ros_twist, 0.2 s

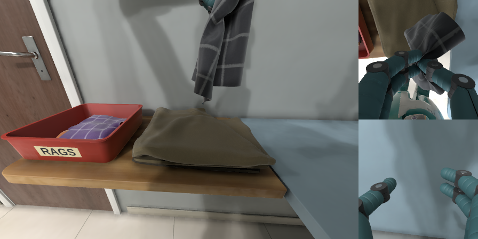R 515 -312 158, -1 -1 -100, 77 64 -1, 59, tips 0 -39 146, 12 38 147, -12 38 147. L 446 130 271, 0 -1 -100, 30 -95 1, 0, tips 0 8 146, 12 -3 147, -12 -3 148. Base. Head 30 25. Camera 182 46 171, 78 45 -42, 50 -87 0

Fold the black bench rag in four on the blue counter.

right_twist: {linear: {x: 0.000, y: 0.000, z: 0.000}, angular: {x: 0.00, y: 0.00, z: 0.00}}
right_gripper: {position: 0.060}
right_thumb: {thumb_x: 0.000, thumb_y: 0.000, thumb_z: 0.000}
right_index: {index_x: 0.000, index_y: 0.000, index_z: 0.000}
right_middle: {middle_x: 0.000, middle_y: 0.000, middle_z: 0.000}
left_twist: {linear: {x: 0.038, y: -0.112, z: 0.000}, angular: {x: 0.02, y: 0.02, z: -0.16}}
left_gripper: {position: 0.000}
left_thumb: {thumb_x: 0.000, thumb_y: 0.000, thumb_z: 0.000}
left_index: {index_x: 0.000, index_y: 0.000, index_z: 0.000}
left_middle: {middle_x: 0.000, middle_y: 0.000, middle_z: 0.000}
cmd_vel: {linear: {x: 0.000, y: 0.000}, angular: {z: 0.00}}
head: {pan: 0.00, tilt: 0.00}
